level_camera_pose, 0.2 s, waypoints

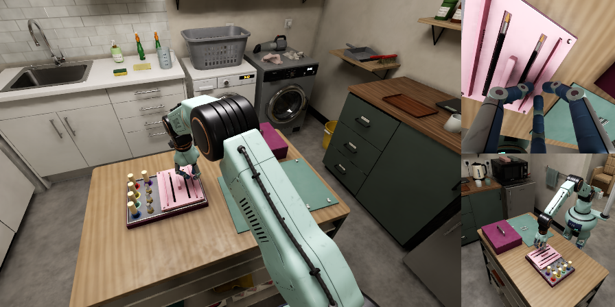R -155 638 596, 8 100 2, 95 -8 30, 17, tips 0 -17 146, 14 9 147, -14 9 147. Base. Head -34 41. Camera 724, 0 66 75, 100 0 0
R461660399508600502595492530017t500500500i500500500m500500500 B500500500 E500500

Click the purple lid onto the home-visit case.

R462656400508600503595492530041t500487500i512506500m489506500
